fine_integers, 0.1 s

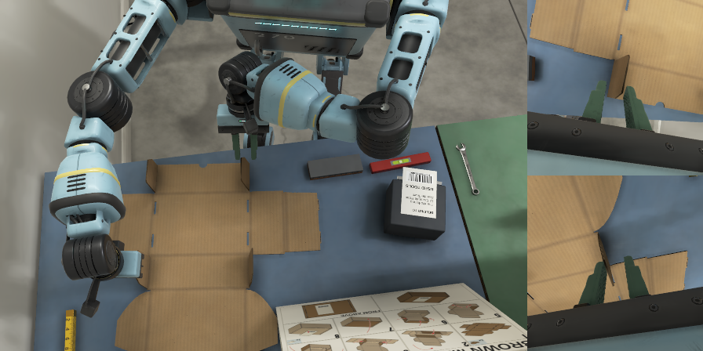R 664 -302 91, -10 -1 -100, 11 -99 0, 26. L 364 -90 90, 44 5 -90, 13 -99 1, 26. Base. Camera 836 38 1098, -38 -7 -92, -13 99 -3
66392,-30150,9058,31284,1788,-1557,2617,36424,-9034,9027,-30294,-1980,-7077,2600,0,0,0

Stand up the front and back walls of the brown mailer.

66444,-29343,8958,31259,2060,-1556,2617,36484,-9253,9027,-30266,-2110,-7071,2600,0,-6,-2
